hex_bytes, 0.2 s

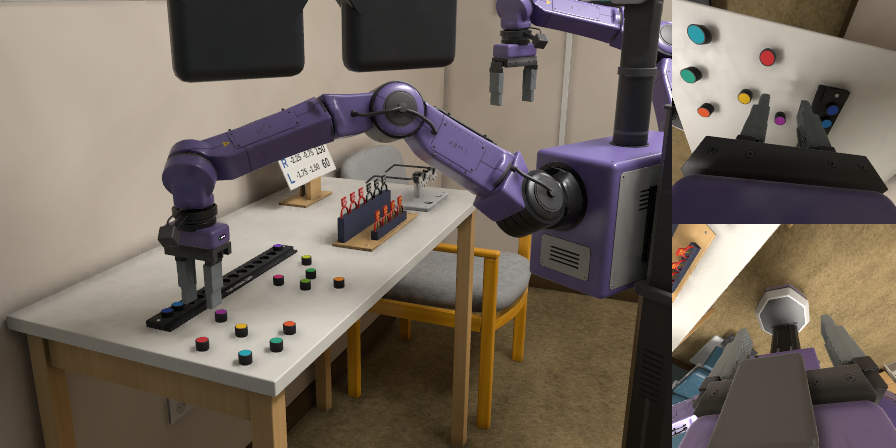R 404 215 1644, 0 100 0, 83 0 55, 94. L -225 444 1048, 0 100 1, -90 -1 44, 38. Base. Camera 1309, -1 30 95, 100 2 0

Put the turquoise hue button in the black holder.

8008008008008008000008E96038318057F5801954800800800
